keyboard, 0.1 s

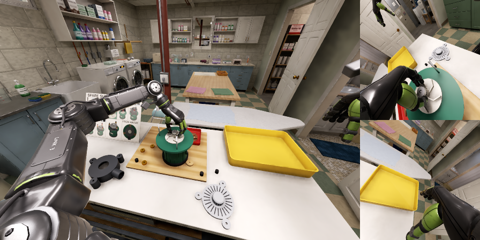R 470 214 289, 0 100 -1, 50 1 87, 96, tips 15 -12 123, 21 106 124, 4 106 125, -13 107 122, -28 104 102. L -24 372 461, -1 100 0, -94 -1 34, 32, tips 15 -23 125, 24 -70 126, 6 -70 125, -10 -40 66, -22 -39 59. Base. Camera 1423, 0 55 84, 100 0 0

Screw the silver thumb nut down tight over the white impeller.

L> q9 x1
